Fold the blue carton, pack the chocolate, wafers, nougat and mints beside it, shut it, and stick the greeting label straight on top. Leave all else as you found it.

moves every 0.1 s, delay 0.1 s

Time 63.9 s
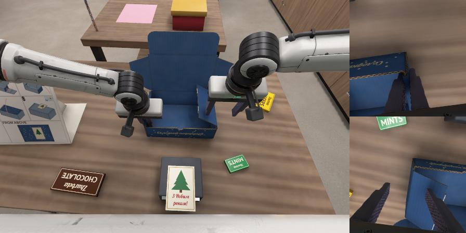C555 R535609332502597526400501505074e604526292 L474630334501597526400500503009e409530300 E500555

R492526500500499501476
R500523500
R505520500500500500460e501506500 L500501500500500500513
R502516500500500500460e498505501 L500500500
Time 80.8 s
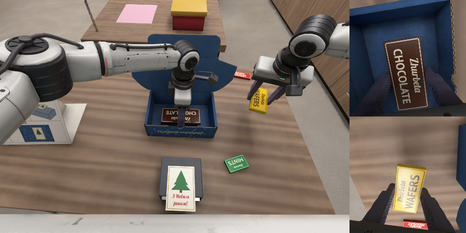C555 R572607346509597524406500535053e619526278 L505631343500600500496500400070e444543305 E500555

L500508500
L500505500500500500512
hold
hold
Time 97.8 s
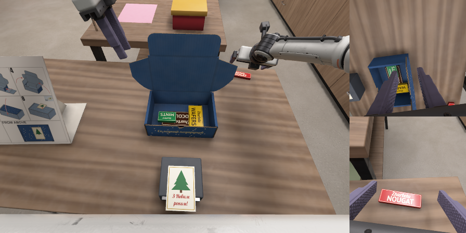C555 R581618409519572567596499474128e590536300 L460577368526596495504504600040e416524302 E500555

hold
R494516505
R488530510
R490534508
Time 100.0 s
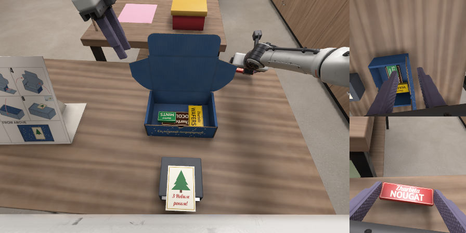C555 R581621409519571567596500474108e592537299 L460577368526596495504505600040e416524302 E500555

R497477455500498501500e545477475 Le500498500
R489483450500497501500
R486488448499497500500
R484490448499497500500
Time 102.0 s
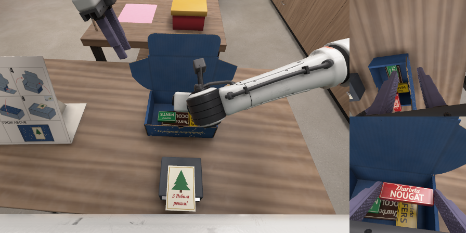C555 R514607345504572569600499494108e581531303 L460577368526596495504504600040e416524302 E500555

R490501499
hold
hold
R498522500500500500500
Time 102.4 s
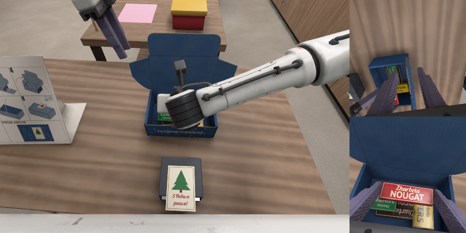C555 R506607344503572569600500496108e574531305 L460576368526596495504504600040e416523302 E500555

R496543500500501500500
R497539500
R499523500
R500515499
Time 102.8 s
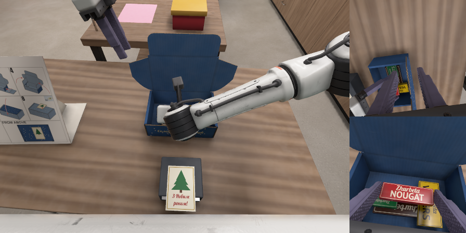C555 R505620344504572569600500495108e570539305 L460576368526596495504504600040e416523302 E500555

R500513499
R500509499
R500504500500501500514
hold
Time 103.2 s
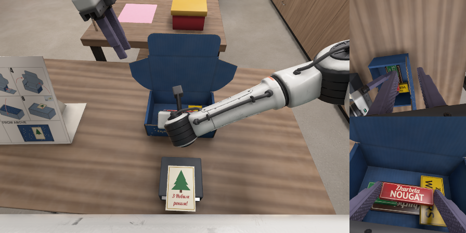C555 R505626344503572570600500495108e569543304 L460576368526596495504504600040e416523302 E500555

R500500500500500500500
hold
hold
hold
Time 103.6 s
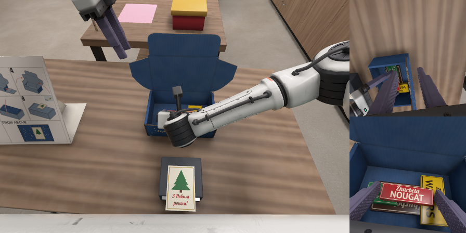C555 R505626344504572570600500494122e569543305 L460576368526596495504504600040e416523302 E500555

R500498500
R500486500 L499500501500501500500
R501471500 L498500502
R503459500 L498500502500501500500
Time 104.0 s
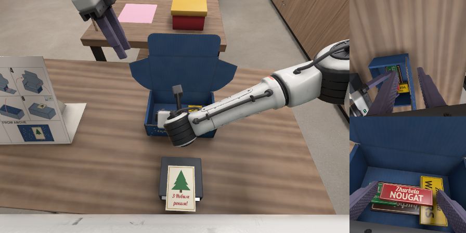C555 R505623344504572570600500494122e570542305 L459576368526596494505504600040e416523302 E500555

R506454500499501501460
R513461499497504507460
R521473499494508514460
R527482499490512519500
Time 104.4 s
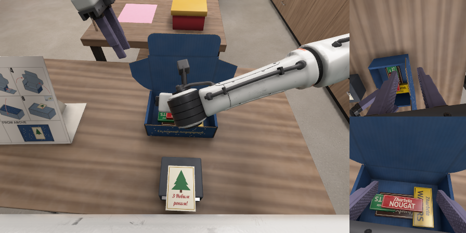C555 R508606344502573568600505492122e578532304 L459577368526596494506504600040e417523302 E500555

R530486498488515521500e553494478
R532487497487516522460
R533488497486517522460
R535489498485518521460
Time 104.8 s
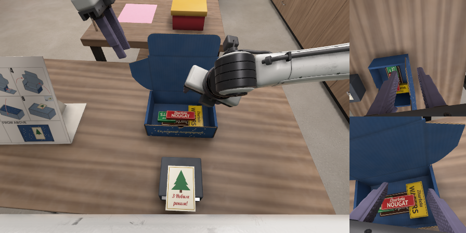C555 R521599343491583555590531469082e600529295 L459577368526596494506504600040e417523302 E500555

R535488498485518519460
R534488498484517518479
R533489499483518518500
R531490502482518517500
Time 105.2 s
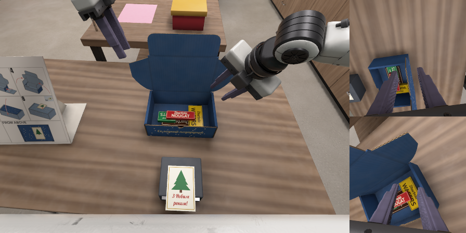C555 R536593342477589540565544438040e617530280 L459577368526596494506504600040e417523302 E500555

R528490506481518516500
R526490511480518514500 L500500500
R524490517479518512500
R520491523479518511500
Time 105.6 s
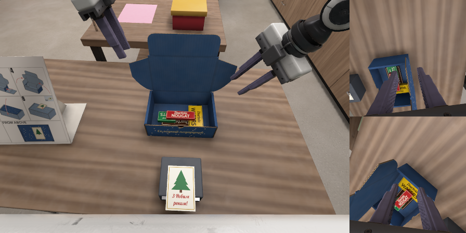C555 R548588345464591522534535413040e623531274 L459577368526596494506504600040e417523302 E500555

R515491529479518511500
R513492531479518511500e474498528 Le500501500
R512493531481517510500e470498530
R508495522488512506500e477499522
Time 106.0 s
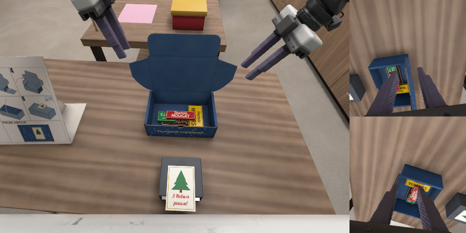C555 R556584356452587504505507400040e614531283 L459577368526596494506504600040e417523302 E500555

R504499509495505502500
R502500502
hold
hold
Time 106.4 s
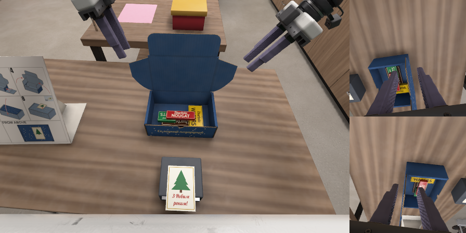C555 R558583362447585499495495400040e608531289 L459576368526596494506504600040e417524302 E500555

R493514500502500500500 L502508499501500500500
R481533500503499500490 L506518496
R475543500503499500500 L507525495502499500500e486510496
R474542501501500500482e494516503 L507526496502499500490
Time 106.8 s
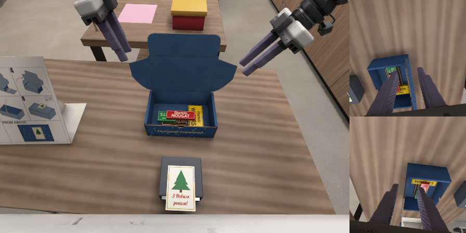C555 R554590362447585501495498400040e608534289 L460580367526596495506504600040e415526302 E500555

R479533500500500500500 L509532497
R485522501501500500476 L512540498501500500482
R493513501 L510537499
L507525499500500500478
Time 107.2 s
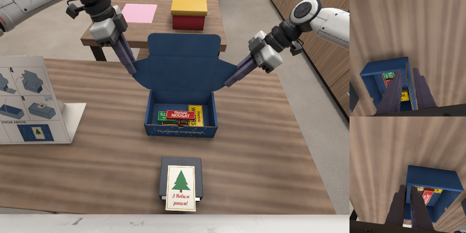C555 R545604362447585502495499400002e606540290 L465597366525597497505501600022e413533301 E500555

R499505497499506500500 L504513500
R498504494499513500500
R497505491500521500500 L501506498500494500500
R496505489501527500500 L501505495500486500500
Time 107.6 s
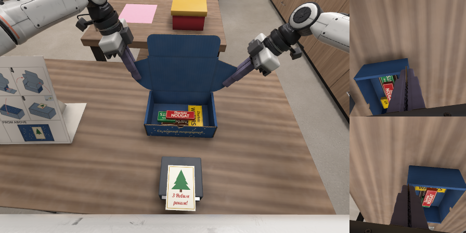C554 R544604361448585510481500402002e612539286 L466600366526597498504501600002e412535301 E500555

R495505489501529500500e522489478 L502505491500479500500e479497492
R494505489501529500500 L503505489499475500500
R493506489501530500500 L504505489499473499500
R492506489502529500500e505501494 L505506488499472499500e492501497
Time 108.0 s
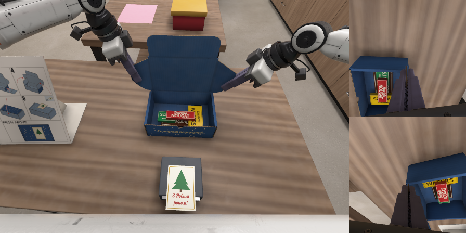C554 R543605358456584531445502416002e619535279 L466600363525597507477498597002e405534298 E500555

R491507490502528501500e500513499 L506506487500470499500e489498493
R490507492503530501500e494522505 L508506487500468499500e491495497
R489508493504533502500 L509506486500466498500e497495499
R488508495504534503500 L511506487500465498500
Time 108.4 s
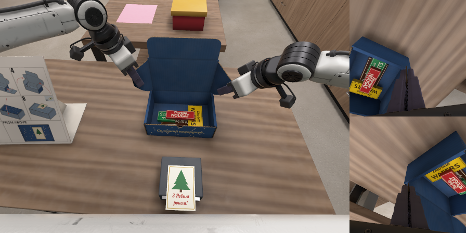C554 R539605353473581552414504449002e620539278 L469601358521595522438495578002e398533294 E500555

R488508496505533504500 L512506488501465497500
R489508498506531505500 L513507489501466496500
R490508499507527505500 L513507491502466495500
R495510499511516503500e478520510 L513506493502469495500
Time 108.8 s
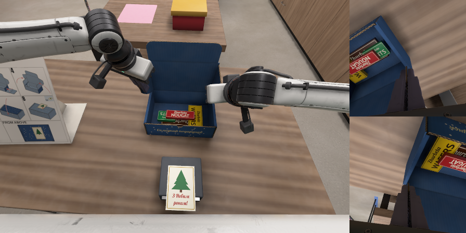C555 R534606350499575566400501497002e607549288 L473602353510592537407496536002e400532295 E500555

R499513498515505501500e493517499 L511507494504473495500
R502515497518499499500 L507508494508484496500
R502516497519498498500e501513495 L502510493513494498500e499507499
R502517498519498498500e498522491 L499511493516500500500
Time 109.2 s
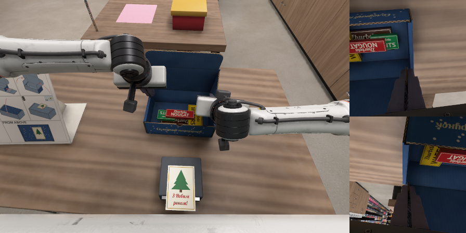C555 R532609349507558581401498510002e601557289 L478605351501586551400502499003e405535298 E500555

R502516499516497497500 L498512494517502501500
R502512499509498498500 L498512495517503501500
L499510496515503501518
L500505499511502501500
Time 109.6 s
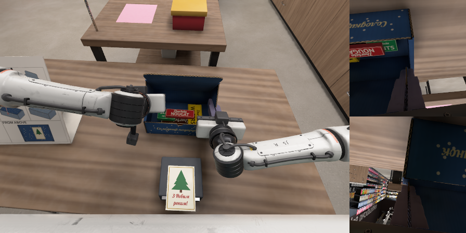C555 R533613348505534594400499505002e601565285 L477610347502570572400502501002e403542296 E500555

hold
hold
L500500498
R502503500500498498500 L499499484e500500500
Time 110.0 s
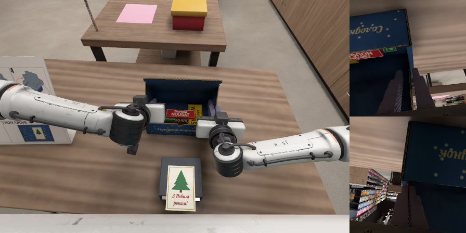C555 R533614348505536593400499506002e601565285 L477612347503562578400501503020e404546296 E500555

R503505500500496497500 L497498470e498501499
R503505500499497498500 L497496468
R502505500499499499500 L494496473
R502505500 L477498483
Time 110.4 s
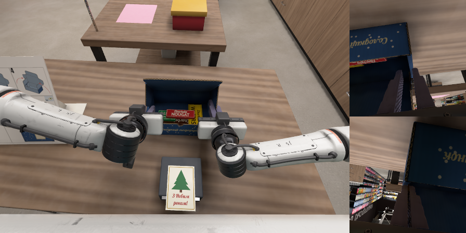C555 R533614348502536593400501502002e602564285 L476610337503562578400501504020e403546296 E500555

L461495495499501501520e461484478
L462481508495507507500
L473465516490513514500
L481457515488515517500
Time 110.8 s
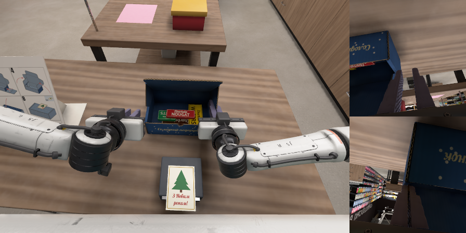C555 R533614348502535594400502502002e603564285 L464606334504565576400497508020e390539288 E500555

L485456510487516517540
L492457507486518518533e496454489
L500459505485521518500e507457496
L508461506485523517500
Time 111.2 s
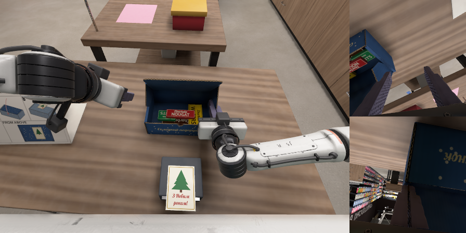C555 R533614348502535594400502502002e602564285 L457587339503579562409476535070e383518281 E500555

L514462507484525516500
L518466506484526514500
L523471506484527512500
L532480507484527510500
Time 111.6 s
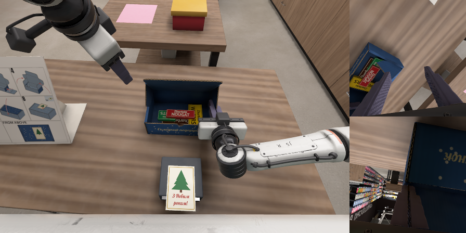C555 R533614348502535594400502502002e602564285 L462570341502591541435470570070e392505284 E500555

L541488507485528508500
L548497507486527506500
L550503507486525505500e560504524
L551506507487525504500e565507520
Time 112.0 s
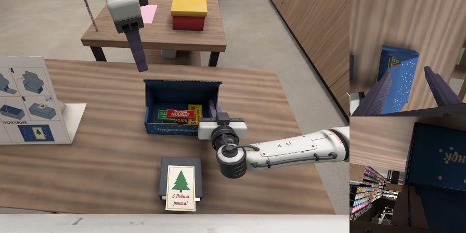C555 R533614348502535594400502502002e602564285 L479564344502598518473484595070e412503295 E500555

L547506507489523503500e565510515
L529504504493514502500
L510502502
hold
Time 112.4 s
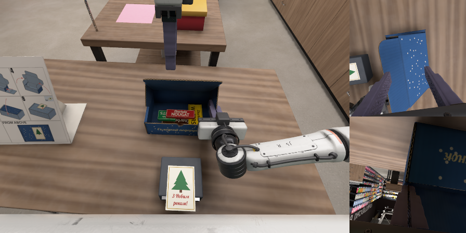C555 R533614348502535594400502502002e602564285 L497566346500600499504501600070e437506301 E500555

hold
hold
hold
L499518504
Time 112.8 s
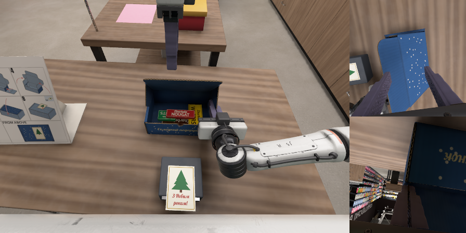C555 R533614348502535594400502502002e602564285 L498566346500600500504500600070e438506301 E500555

L498534505
L498533498
L499523489
L499521486
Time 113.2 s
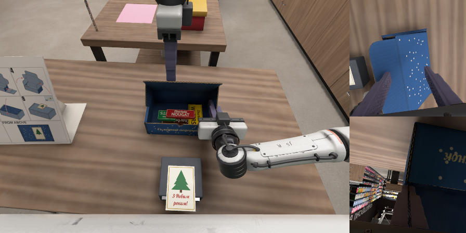C555 R533614348502535594400502502002e602564285 L497577345500600500504500600070e436511303 E500555

L499525489500500500497
L500527493e495507501
L500525496500500500488
L500521501
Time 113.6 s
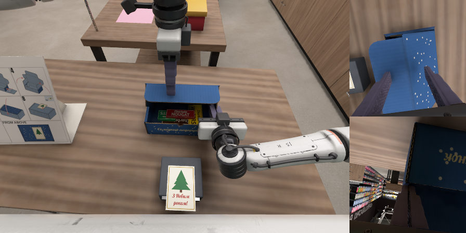C555 R533614348502535594400502502002e602564285 L497586341500600500504500600062e432514304 E500555

L500519507500500500492
L500517507
R502504500 L500513507
R501502500 L500510506
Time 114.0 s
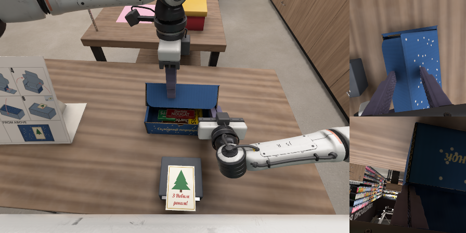C555 R533614348502535594400502502002e602564285 L497592343500600499504501600050e433518304 E500555

R501500500498500500514 L500507507
R501499500
hold
L500502502501500500497
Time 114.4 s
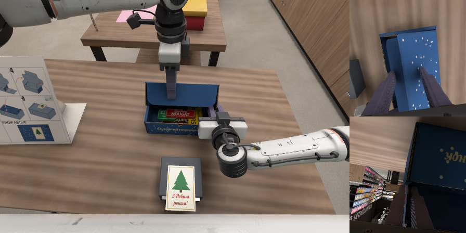C555 R533613348502536593400502502016e602564285 L497594344500600499504501600051e433519305 E500555

R501499498
R500498484
R499498470e501506496 L500501501501500500496
R500497464e500507496
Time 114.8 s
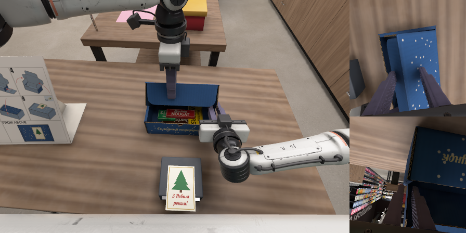C555 R533613343502537593400502502016e603564284 L497594344500600500504500600048e433519304 E500555

R503496467e502507494 L500502500501500501500
R521497477e518496486 L499507496507500500500
R540497491499500500500e536480477 L499514492514500500500
R545492514492500500500e544459476 L499517490517500500500
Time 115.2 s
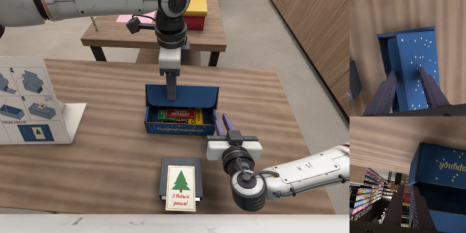C555 R539611331502537593400502501016e607565281 L497596343501600508504492600047e432518304 E500555

R539487532484500501512 L499518491517500499503
R525484528481496505500 L499519492516500499500
R510485512482492509500 L499519492516500499500
R494489497486491512500 L499519494516500500500e505501501
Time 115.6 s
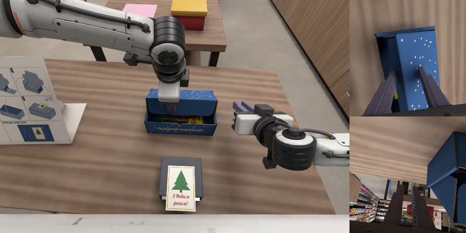C555 R554606340496556582400497498016e624546270 L497603339501594533504467594051e426516303 E500555

R482494489489491513500 L499518494515500499511e508503502
R479498480485490513500 L499514489505500500500e505502501
R481499471479489513500 L499509485495500500509
R481498461477488514500 L499508485487500501500
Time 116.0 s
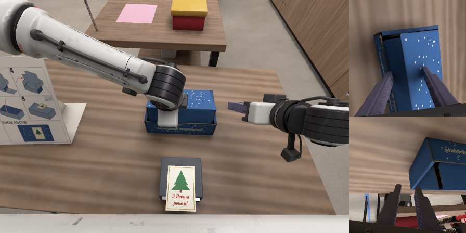C555 R547603334473570566404476486028e630537260 L496609335502588547504453588071e428516303 E500555

R479497453477488515500 L499508487482500501510
R479498446477488515500 L499510488480500501500
R479499442477487516500 L499510490480500501507
R478499437477487517500 L500510490480500501500
